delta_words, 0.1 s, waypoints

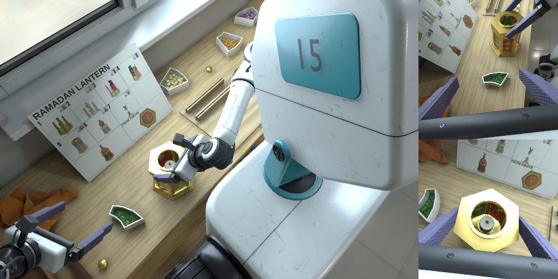R -124 832 412, -57 77 30, 48 0 88, 119. L -312 735 208, 25 74 62, 93 0 -37, 128. Base. Camera 978, 0 86 51, 100 0 0

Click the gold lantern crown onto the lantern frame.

R down 1 tipaway 0 close 10 L right 1 B500500500
